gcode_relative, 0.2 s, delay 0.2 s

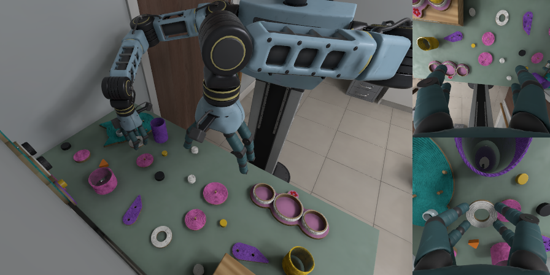R 465 -366 57, 0 0 -100, 31 95 0, 41, tips 19 -28 130, 19 30 131, -19 30 131, -19 -29 131. L 534 2 281, 0 0 -100, 0 -100 0, 112, tips 19 66 131, 19 -66 131, -19 -66 131, -19 66 131. Base. Camera 800 126 618, -60 -35 -72, -50 87 -1

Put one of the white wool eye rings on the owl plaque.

T1 G91 G1 X-19.4 Y-50.2 Z2.5 A-0.1 B-0.1 C-9.0 S26.8
